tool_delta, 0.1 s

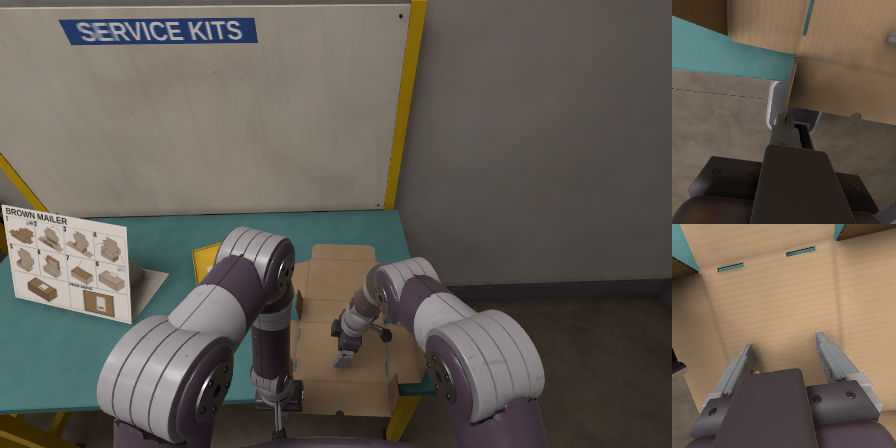R 10 877 415, -27 96 1, 3 0 100, 87. L -118 841 244, 0 100 -1, 100 0 -3, 0. Base. Camera 895, 0 70 72, 100 0 0

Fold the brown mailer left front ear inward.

R496498513500500500501 L518500478500500500505 B500500500
